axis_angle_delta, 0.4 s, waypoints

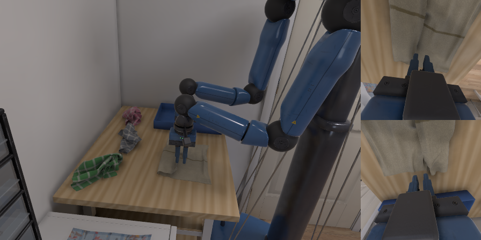R 423 -123 48, 0 -1 -100, 100 -7 0, 15. L 440 80 50, 0 -1 -100, -100 8 0, 16. Base. Camera 480 828 583, -3 -90 -44, -100 0 6

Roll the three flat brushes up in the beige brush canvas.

right position: -1.1 1.1 0.0; rotation: -0.16 0.99 -0.06 0.1
left position: -1.3 0.3 0.0; rotation: 0.08 0.35 0.93 0.3
base: 0.0 0.0 0.0
